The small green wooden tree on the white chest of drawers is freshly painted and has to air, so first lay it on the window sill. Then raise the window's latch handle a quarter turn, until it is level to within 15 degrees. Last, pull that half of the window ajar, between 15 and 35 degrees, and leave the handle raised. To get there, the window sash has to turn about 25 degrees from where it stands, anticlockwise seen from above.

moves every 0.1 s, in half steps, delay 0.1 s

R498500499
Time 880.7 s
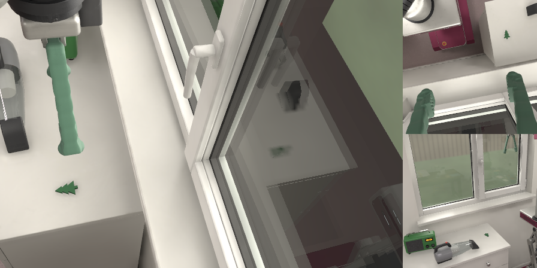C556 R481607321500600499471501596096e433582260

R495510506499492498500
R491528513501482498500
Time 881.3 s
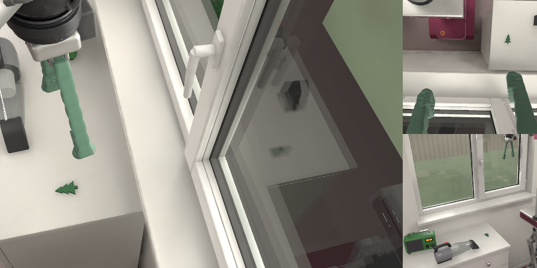C556 R480620327505600500447502585096e430582257

R484600546499436490500
R486598544499438488500
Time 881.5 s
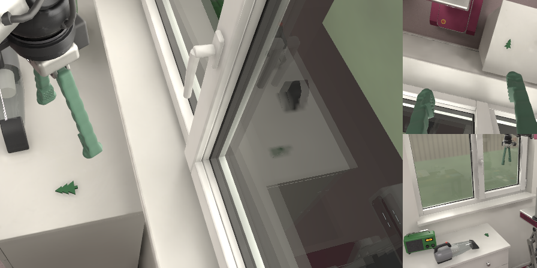C556 R479631332508600501428505570096e429582255

R486600546496436487500
R484598544496438487500
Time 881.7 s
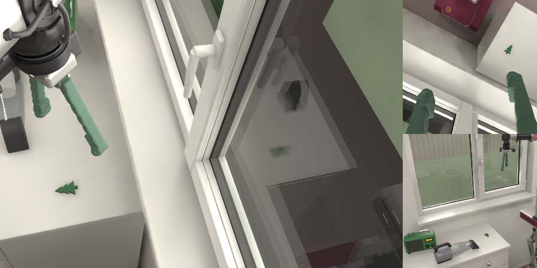C556 R478642336512599502414509551096e428582255

R484600546494438487500
R484600546494438487500
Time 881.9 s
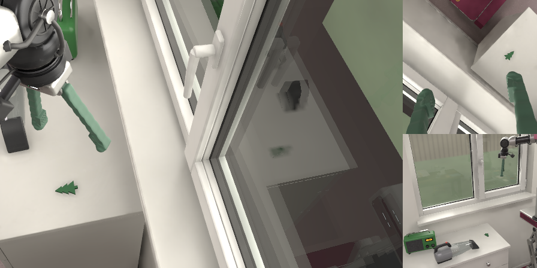C556 R477653341516599504406514530096e429582257

R484602546492436488500
R486598544492438486466
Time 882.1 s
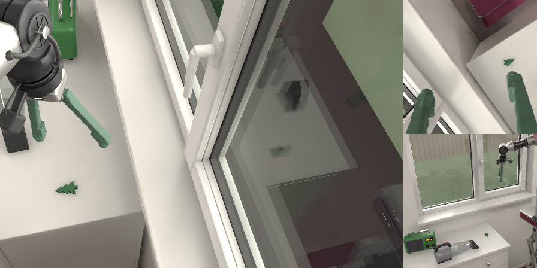C556 R476664346520598505402520506096e430582260

R486600544490438486500
R486600544489438484500
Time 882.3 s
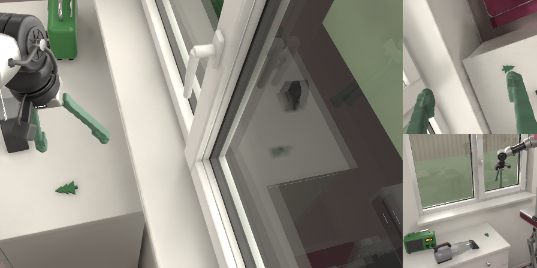C556 R474675351524597506405524482090e432582265

R484600544487440485500
R484600544485440486500
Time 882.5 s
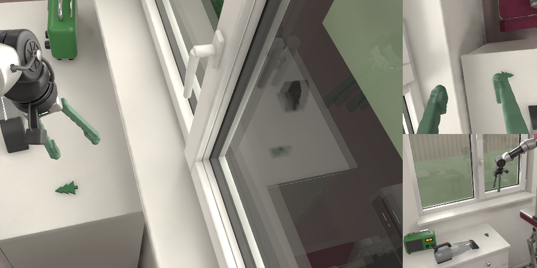C556 R473686356527596507413528459062e434583271

R486598544485442486500
R486600544485440484500
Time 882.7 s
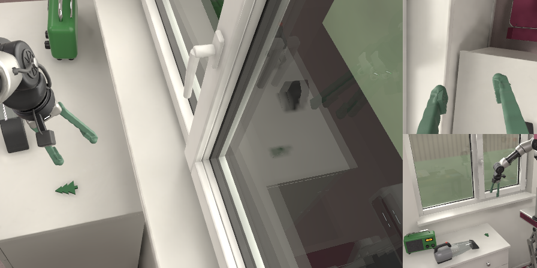C556 R472697360531595508426529439062e437585280

R486600544483440484500e524544603
R484602544482440482500e519552607
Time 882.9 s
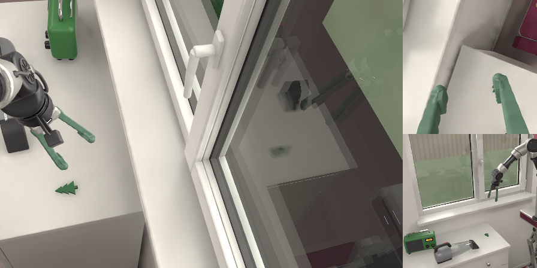C556 R471708365534594509444528422062e439588289

R486600544482442482500e518558605
R488602543480442483500
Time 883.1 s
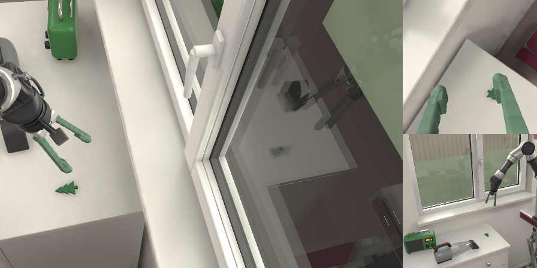C556 R469719370538592510464525410062e438593299

R490596543480446483500
R487594541480448481500
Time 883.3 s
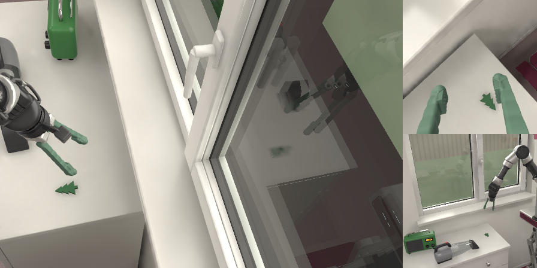C556 R468730375541591511486519403062e438599310

R488586537480452483500
R489572532483458486500
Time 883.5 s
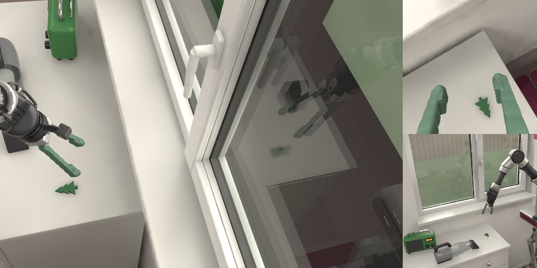C556 R467740379544589512506511401062e436606320

R495554524486468489500
R497536518491480492500
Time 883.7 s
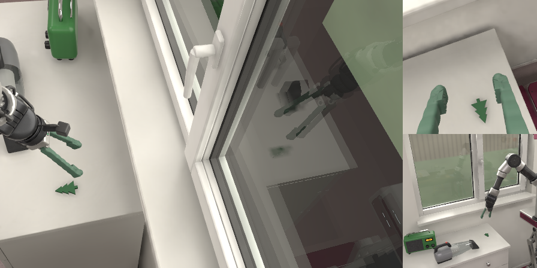C556 R466748382547587513521504402062e435613327

R495520510494488495500
hold
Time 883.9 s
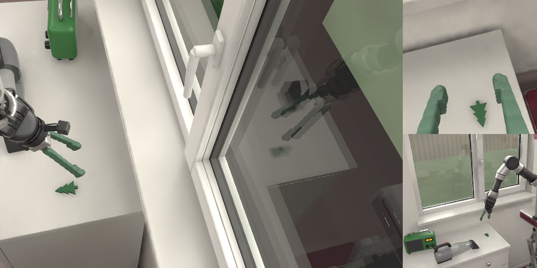C556 R466751384548587513527500404062e434617331

R498500499
hold
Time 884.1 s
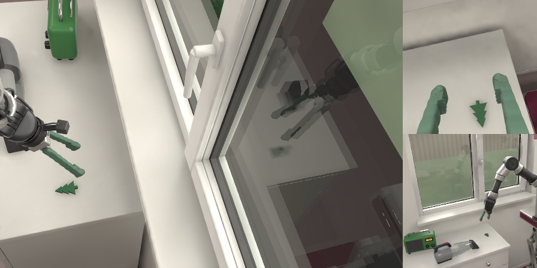C556 R466751384548587513528499404062e434618332

hold
hold
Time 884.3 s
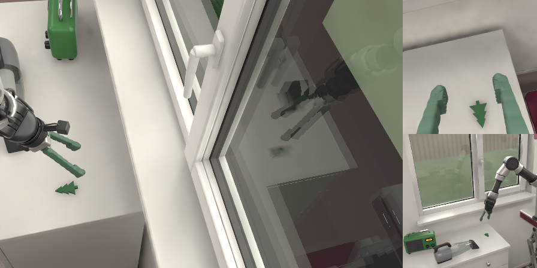C556 R466751384548587514528500404062e434618331

hold
R495498497
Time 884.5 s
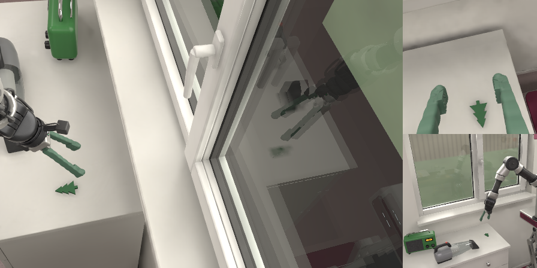C556 R466751384548587514528500404062e434618331

hold
hold
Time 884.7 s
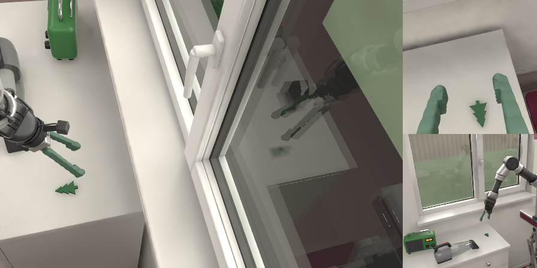C556 R466751384548587514528500404062e434618331

hold
hold
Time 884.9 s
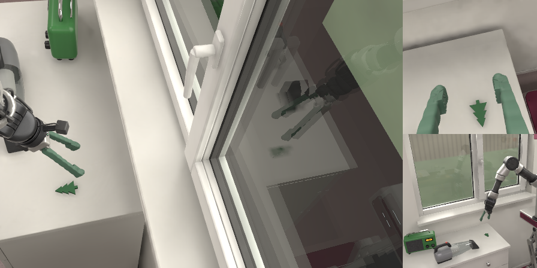C556 R466751384548587514528500404062e434618331

R498504499
R496514499e520522505
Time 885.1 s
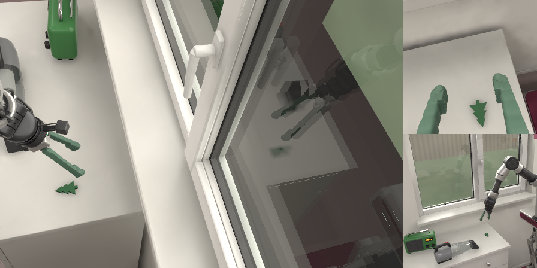C556 R466751384548587514528500404062e434618331

R496526499e522536504
R497542497e524550503
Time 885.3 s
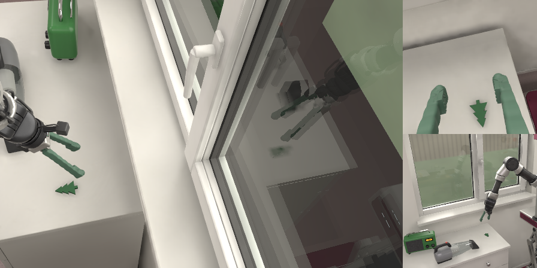C556 R466753384548587514528500404062e433619332

R498548499e523556506
R498548499e523554506
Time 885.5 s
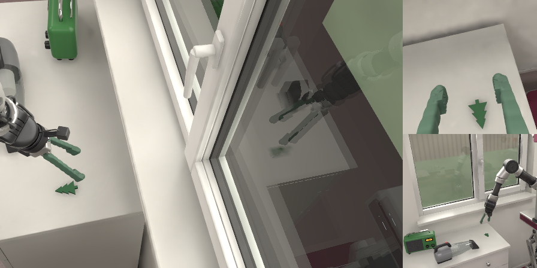C556 R466757384548587514528500404062e433623332

R498540499e524550503
R498540499e524550503
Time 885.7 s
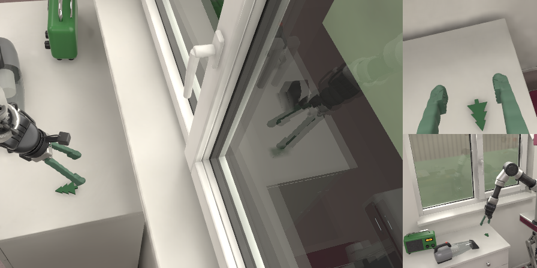C556 R466764384548587514528500404062e433629332

R498540499e524550503
R498542499e524550503
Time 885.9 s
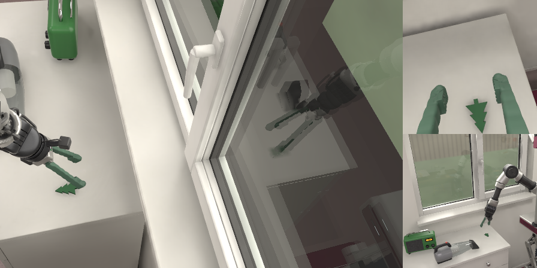C556 R466769384548587514528500404062e433633332

R498542499e524550503
R498542499e524550503
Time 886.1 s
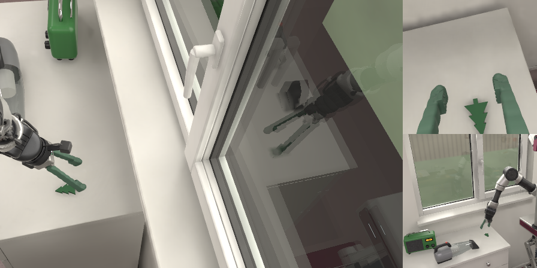C556 R466774384548587514528500404062e433638332

R498542499e522550504
R498538499e523548501
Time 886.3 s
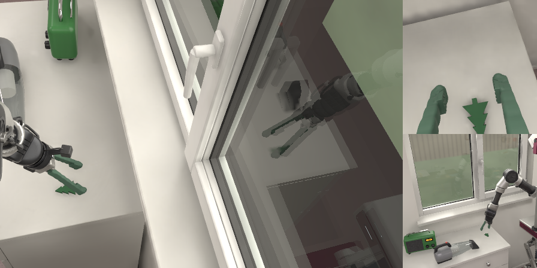C556 R466778384548587514528500404062e433643332

R498530499e524542497
R498516499e524528497
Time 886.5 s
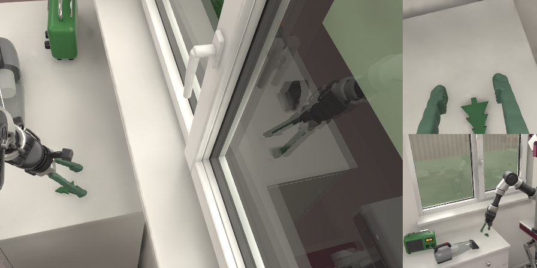C556 R466782384548587514528500404062e433647332

Re523514501
hold
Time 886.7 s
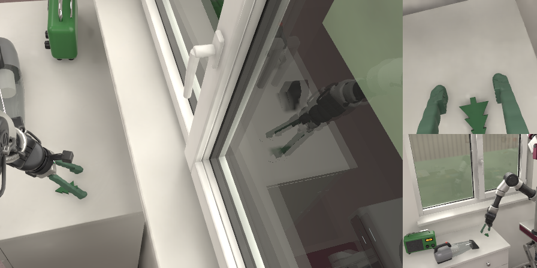C556 R466783384548587514528500404062e434650331

hold
hold
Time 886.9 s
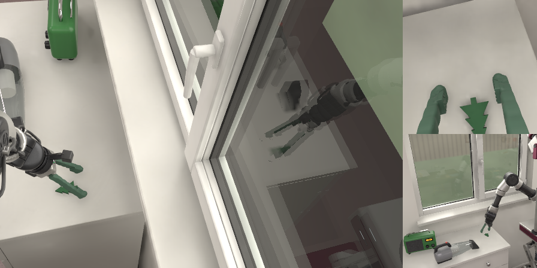C556 R466783384548587514528500404062e434650331

hold
R495504497500500500462
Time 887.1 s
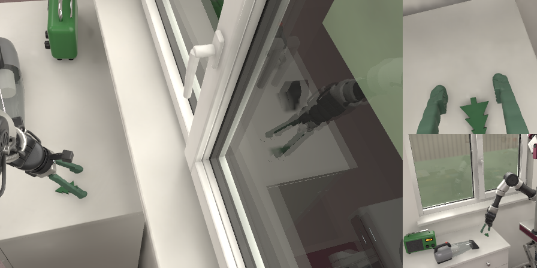C556 R466783384548587514528500404062e434650331

R495508497
R495512497
